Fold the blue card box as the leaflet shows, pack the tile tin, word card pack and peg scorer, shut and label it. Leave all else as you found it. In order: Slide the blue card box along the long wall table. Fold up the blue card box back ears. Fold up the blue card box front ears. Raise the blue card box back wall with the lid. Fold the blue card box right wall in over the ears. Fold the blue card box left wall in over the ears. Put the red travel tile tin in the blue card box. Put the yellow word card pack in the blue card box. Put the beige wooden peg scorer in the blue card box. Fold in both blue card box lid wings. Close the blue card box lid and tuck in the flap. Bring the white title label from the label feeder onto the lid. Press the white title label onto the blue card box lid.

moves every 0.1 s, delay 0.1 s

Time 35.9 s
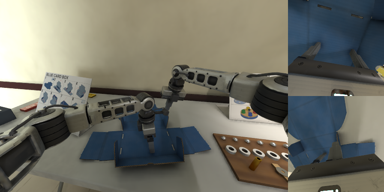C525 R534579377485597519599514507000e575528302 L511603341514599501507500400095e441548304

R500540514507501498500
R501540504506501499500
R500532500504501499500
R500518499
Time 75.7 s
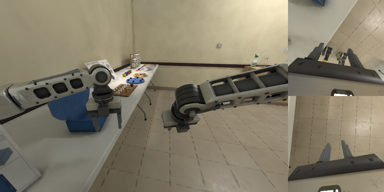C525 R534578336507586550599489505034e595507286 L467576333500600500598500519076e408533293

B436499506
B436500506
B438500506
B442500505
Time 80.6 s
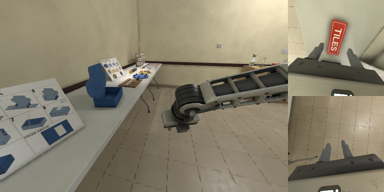C525 R534578336507586550599489505034e595507286 L333584248500600500536500593076e381534195

L500500501
hold
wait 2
L500511500
L501523499
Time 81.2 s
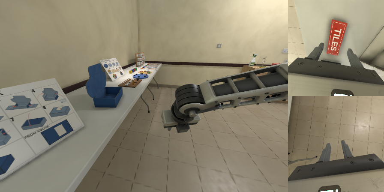C525 R534578336507586550599489505034e595507286 L333586249500600500536500593076e381534195

L501530499
L500530499
L500527500
L500523500
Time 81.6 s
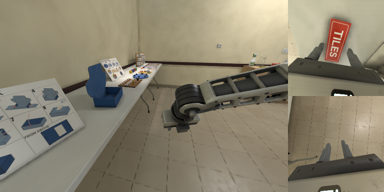C525 R534578336507586550599489505034e595507286 L333599248500600500536500593076e381536195

L500515500
L500507500
L500502500
hold
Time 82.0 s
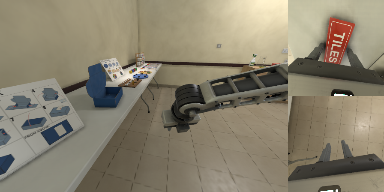C525 R534578336507586550599489505034e595507286 L333603248500600500536500593076e381536196

L500500500500500500479
hold
hold
hold
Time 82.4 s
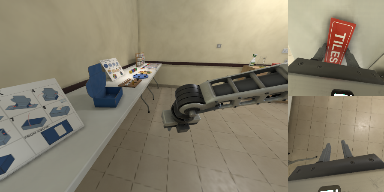C525 R534578336507586550599489505034e595507286 L333603248500600500536500593058e381536196

L500498500
L500489500
L500477500
L500464500e502497497
L501456501
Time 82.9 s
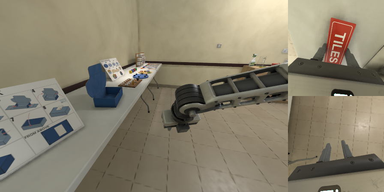C525 R534578336507586550599489505034e595507286 L333596248500600500536500593058e381535195

L507458505500503500500
L517466509500507500500
L533477510500510500500
L546487508500512500500
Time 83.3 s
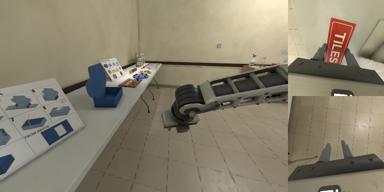C525 R534578336507586550599489505034e595507286 L341579252500600500545500590058e383533193

L553495506500512500500e510501484
L555500506500511499500e509506485
L555503505500511499500
L555503506500512499500
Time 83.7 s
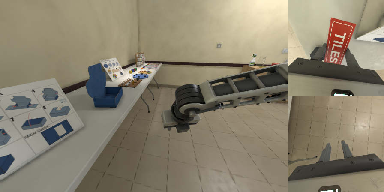C525 R534578336507586550599489505034e595508286 L364578254499600500560501580058e387534186

L554502512500512499500
L551501519500512499500
L545500529500512499500e482504527
L538498539500512499500
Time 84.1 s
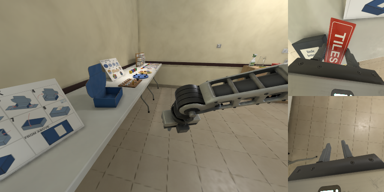C525 R534578336507586550599489505034e595508286 L384578260499600500572501570058e386533188

L531497546500511499500
L525497549500511499500
L521496551501512500500
L520496551501512500500
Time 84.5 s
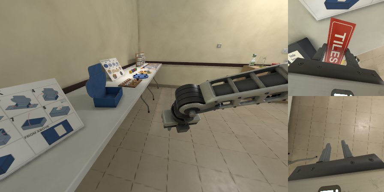C525 R534578336507586551599489505034e595507286 L398577283500600499584500554058e374536217

L520496551501512500500
L520496551500511500500
L520496551500511500500
L520496551501512500500e512505558
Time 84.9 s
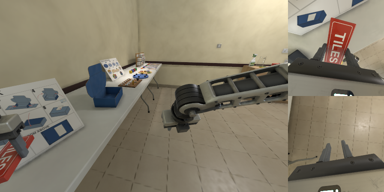C525 R534578336507586551599489505034e595507286 L406575303500600499591500541058e373539239

L520495552501512500500
L520495552501512500500
L520496551501512500500
L520496551501512500500e527493545
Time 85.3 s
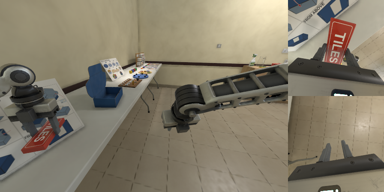C525 R534578336507586550599489505034e595507286 L415574326501600499597500523058e381542263

Re499500500 L519495551501512500500e530487541
L519495550501511501500e534488539
L517496546501510501500e535490534
L514496539501509500500
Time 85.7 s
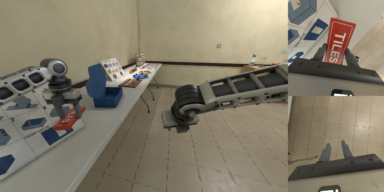C525 R534578336507586551599489505034e595507286 L424572350500600499600500504058e398537286

L508497523501505500500
hold
hold
L498500500501500500500
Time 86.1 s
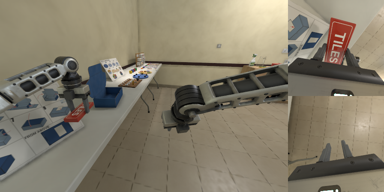C525 R534578336507586550599489505034e595508286 L426571356500600500600500500058e404536290

hold
B501500499
B504500493
B510500482
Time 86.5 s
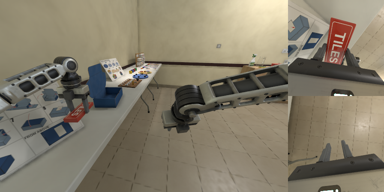C525 R534578336507586551599489505034e595507286 L426571356500600500600500500058e403536290

B518499469
L502500501 B525499457
R501501500 B530499447
R501500500 L501500501 B535498438
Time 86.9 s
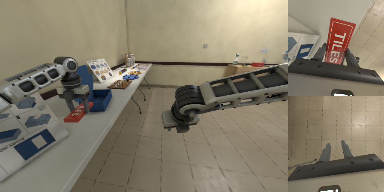C525 R534578336507586551599489505034e594507287 L427572356500600500600500500058e402536286

R501500500 B539498432
L501500501500501500500 B541497427
B542497425
R501500500 B541497425
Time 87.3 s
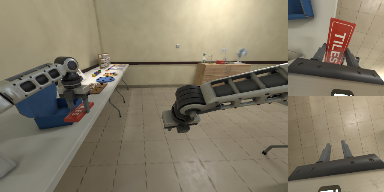C525 R535578336507586550599489505034e594508286 L427572356500600500600500499058e402536285

L501499500 B540497428
B537497434
L500499500 B533498441
L499499499 B528499449
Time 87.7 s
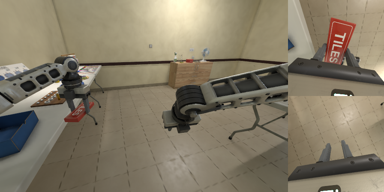C525 R535578336507586550599489506034e594508286 L427572356500600500600500499058e402536286

B523499459
L499499499 B516500472
R499500499 B509500485
R498499499 L498499498 B504500498
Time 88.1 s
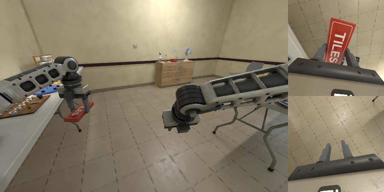C525 R535578336507586550599489506034e595508286 L426572356500600500600500499058e403536289

L499499499500499500500 B506500511
B513500524
R499501501 L499501501 B521501536
R499501501 B529501547
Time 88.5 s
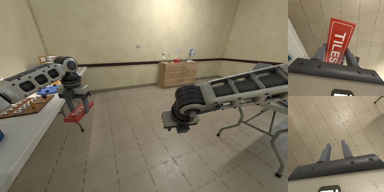C525 R534578336507586551599489506034e595508286 L426571356500600500600500500058e403536290

L498500500 B535502557
R499500501 L499500500 B539502565
B542503570
B544503573
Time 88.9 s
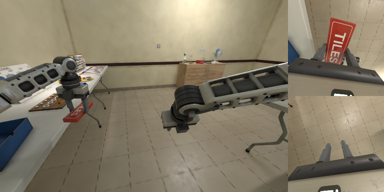C525 R534578336507586550599489505034e597508282 L426571356500600500600500500058e405536290

L500500500 B544503574
B543503573
B541503569
B538502564
